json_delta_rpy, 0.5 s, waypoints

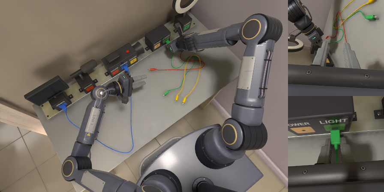R 624 -348 51, 64 1 -77, 1 -100 0, 16. L 495 -78 132, -12 -94 -32, -25 34 -91, 29. Base. Camera 155 119 954, 31 -17 -94, -57 -82 -4

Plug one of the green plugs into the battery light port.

{"right": {"position": {"x": 15.7, "y": 0.5, "z": 0.3}, "rotation": {"roll": 0.0, "pitch": -0.6, "yaw": 0.1}, "grip": 0.00}, "left": {"position": {"x": 0.0, "y": 0.1, "z": 0.2}}, "base": {"forward": 0.1, "left": 0.0, "turn_left": 0.0}}
